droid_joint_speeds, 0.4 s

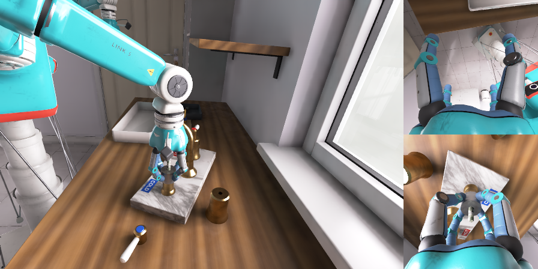R joints 79 120 -107 102 106 -62 -108, 261 -647 85, 0 -1 -100, -15 99 -1, 28, tips 0 -20 122, 21 0 123, 0 21 122, -20 0 122. L joints 108 42 -70 95 -68 98 -11, 413 73 298, 0 0 -100, 0 -100 0, 126, tips 0 73 123, 73 0 123, 0 -73 123, -73 0 123. Torso joints 403. Base. Camera 46 -966 379, 63 64 -44, 74 -67 9

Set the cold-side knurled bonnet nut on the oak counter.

[0.17, 0.01, -0.15, -0.02, -0.03, -0.03, -1.96, 0.89, 0.000, 0.000, 0.000, 0.000, 0.000, 0.000, 0.000, 0.000, 0.000, 0.000, 0.000, 0.000, 0.00, -0.01, 0.00, -0.01, 0.00, 0.00, 0.00, 0.00, 0.000, 0.000, 0.000, 0.000, 0.000, 0.000, 0.000, 0.000, 0.000, 0.000, 0.000, 0.000, 0.000, 0.000, 0.000, 0.000]
